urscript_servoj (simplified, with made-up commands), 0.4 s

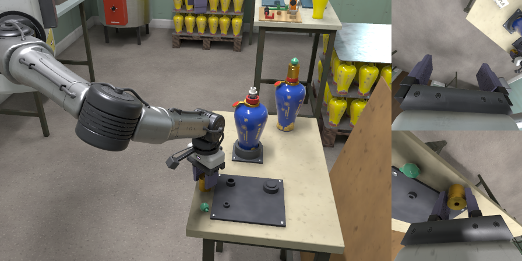R joints 85 61 -114 102 81 -63 15, 474 -374 33, 0 0 -100, -48 88 0, 35. L joints 109 24 -93 84 107 -97 61, 558 89 379, 0 0 -100, 0 -100 0, 94. Torso joints 253. Camera 258 -1183 724, 19 82 -54, 97 -23 0
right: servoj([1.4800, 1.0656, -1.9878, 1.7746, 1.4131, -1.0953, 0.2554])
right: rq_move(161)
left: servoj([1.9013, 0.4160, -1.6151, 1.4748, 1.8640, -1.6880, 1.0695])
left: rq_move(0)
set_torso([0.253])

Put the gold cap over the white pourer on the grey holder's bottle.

right: servoj([1.5336, 1.0837, -1.9499, 1.8094, 1.4490, -1.1748, 0.3287])
right: rq_move(176)
left: servoj([1.9014, 0.4155, -1.6152, 1.4732, 1.8636, -1.6881, 1.0684])
